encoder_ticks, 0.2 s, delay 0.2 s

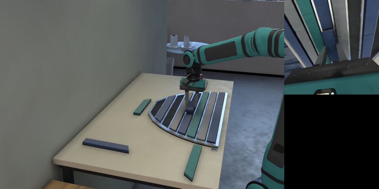R joints 32 -10 121 0 69 50, 462 -245 851, 0 0 -100, 99 14 0, 32. Camera 70 1096 1449, 41 -84 -37, -90 -44 -1
2407,1934,3429,2051,2828,2618,32

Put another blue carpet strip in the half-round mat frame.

2404,1940,3436,2048,2821,2629,22
